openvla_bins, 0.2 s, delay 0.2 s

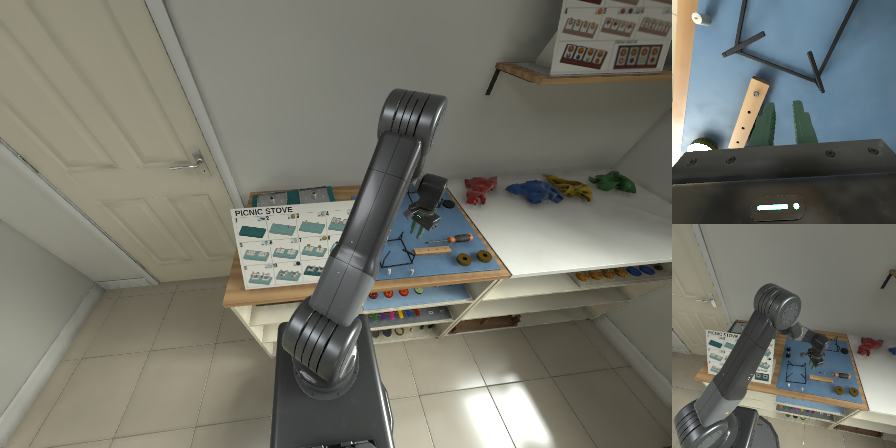R 317 36 888, 0 69 72, -57 -59 57, 20. Base. Head -6 46. Camera 758, 0 -69 -72

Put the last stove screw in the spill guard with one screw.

131 137 131 127 125 126 45 128 128 128 128 128
